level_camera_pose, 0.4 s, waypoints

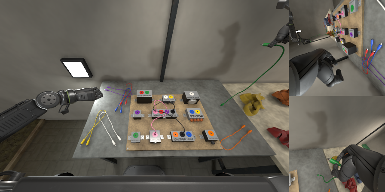R 513 176 410, -5 100 8, 79 -1 61, 0, tips 15 30 89, 15 49 91, 5 37 53, -9 36 47, -18 35 43. L -260 403 361, 13 50 86, -99 -1 16, 7, tips 15 -25 90, 15 -54 92, 5 -37 62, -8 -34 56, -18 -33 50. Base. Head 0 50. Camera 620, 0 77 64, 100 0 0
R628544352495600508579499561000t500500500i500500500m500500500r500500500l500500500 L435601340513550586401499516007t500500500i500500500m500500500r500500500l500500500 B500500500 E500500

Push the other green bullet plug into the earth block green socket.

R621527352511599496543499590000t502515492i503487492r500499501 Li499500499 E499500
